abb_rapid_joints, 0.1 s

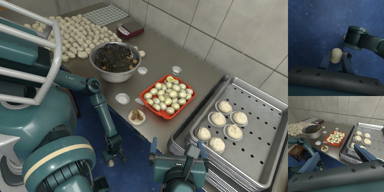R joints 5 68 56 122 -63 90 -17, 330 -348 1183, 65 61 -45, 74 -66 17, 110. L joints 55 -6 -121 69 -107 51 -3, 264 -80 540, -16 -9 -98, -99 0 17, 32. Torso joints 332. Base. Camera 74 -453 1651, 44 47 -76, 82 -57 12
T_ROB_R: MoveAbsJ [5.3,67.7,56.1,121.7,-63.4,90.4,-17.5], vmax, fine, tool0;
T_ROB_R: g_MoveTo 110.0;
T_ROB_L: MoveAbsJ [54.5,-5.6,-121.2,68.5,-107.0,51.1,-3.3], vmax, fine, tool0;
T_ROB_L: g_MoveTo 32.4;
Set_torso [331.7];
Set_base [0.0,0.0,0.0];

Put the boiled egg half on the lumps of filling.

T_ROB_L: MoveAbsJ [60.2,-5.2,-120.9,79.2,-111.5,54.9,7.2], vmax, fine, tool0;
T_ROB_L: g_MoveTo 32.0;
Set_base [0.0,0.1,0.0];
